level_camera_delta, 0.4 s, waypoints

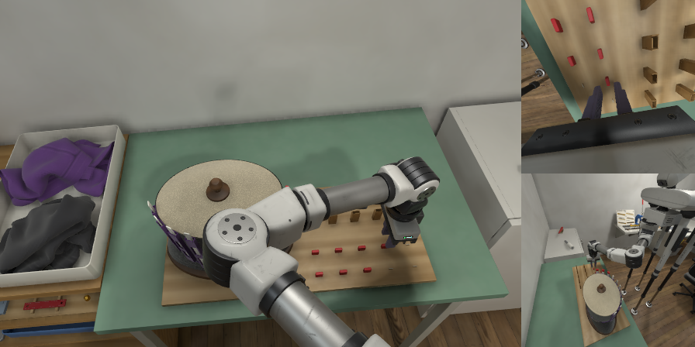R 247 805 419, 0 100 0, -7 -1 100, 22. Base. Camera 868, -4 79 61, 100 6 0

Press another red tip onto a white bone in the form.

R499534499 B500500500
